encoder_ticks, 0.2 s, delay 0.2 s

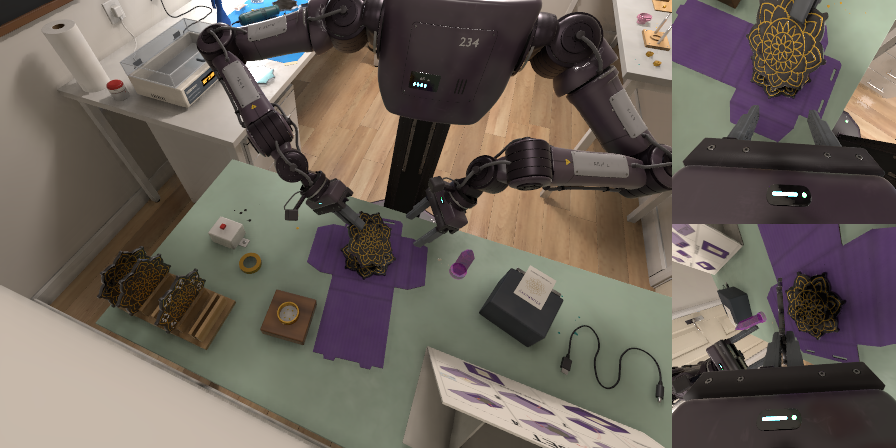R joints 47 75 -63 123 -44 14 -30, 399 -120 114, 10 75 -66, -24 -62 -75, 7. L joints 46 47 -60 130 -69 -25 -97, 364 18 94, 18 -51 -84, -94 -34 0, 70. Torso joints 707. Base. Camera 842 -53 757, -55 -15 -82, -25 97 -1
2578,2904,1332,3450,1542,2212,1707,7,2573,2586,1364,3527,1267,1767,940,70,707,0,0,2048

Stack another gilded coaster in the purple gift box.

2568,2902,1327,3444,1550,2208,1695,0,2573,2586,1364,3527,1268,1767,939,70,707,0,0,2048
